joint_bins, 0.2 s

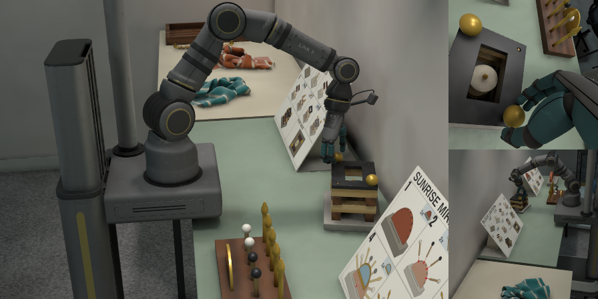R joints -26 31 -28 93 3 71 135, 479 0 145, 25 24 -94, -67 -66 -34, 36, tips 13 15 104, 17 63 105, 3 64 105. Torso joints 555. Base. Camera 100 -1430 836, 6 91 -42, 100 -8 -3

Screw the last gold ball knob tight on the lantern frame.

132 118 137 141 108 105 67 114 128 128 128 128 128 128 128 128 128 128 128 128 128
